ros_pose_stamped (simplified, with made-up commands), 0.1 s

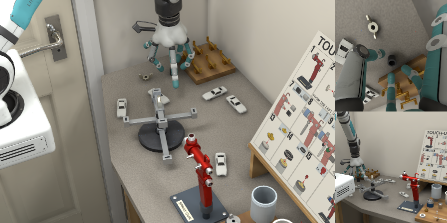R 592 245 39, 0 0 -100, 100 -1 0, 50, tips 0 -33 146, 110 -36 132, 19 26 147, -19 27 147, -110 -36 132. Base. Camera 68 -989 1030, 28 70 -66, 91 -41 -4
pose: {position: {x: 0.5916, y: 0.2450, z: 0.0391}, orientation: {x: 0.710, y: 0.704, z: 0.000, w: 0.002}}
gripper: {position: 0.0498}
thumb: {thumb_x: 0.0000, thumb_y: -0.0333, thumb_z: 0.1462}
index: {index_x: 0.1098, index_y: -0.0358, index_z: 0.1320}
middle: {middle_x: 0.0188, middle_y: 0.0262, middle_z: 0.1466}
ring: {ring_x: -0.0192, ring_y: 0.0271, ring_z: 0.1469}
little: {little_x: -0.1097, little_y: -0.0357, little_z: 0.1321}
base: {forward: 0.0000, left: 0.0000, turn_left: 0.000}

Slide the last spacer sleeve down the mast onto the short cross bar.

pose: {position: {x: 0.5923, y: 0.2451, z: 0.0248}, orientation: {x: 0.710, y: 0.704, z: 0.000, w: 0.002}}
gripper: {position: 0.0496}
thumb: {thumb_x: 0.0000, thumb_y: -0.0325, thumb_z: 0.1462}
index: {index_x: 0.1121, index_y: -0.0367, index_z: 0.1291}
middle: {middle_x: 0.0187, middle_y: 0.0262, middle_z: 0.1459}
ring: {ring_x: -0.0191, ring_y: 0.0270, ring_z: 0.1470}
little: {little_x: -0.1132, little_y: -0.0367, little_z: 0.1285}
base: {forward: 0.0000, left: -0.0001, turn_left: 0.000}
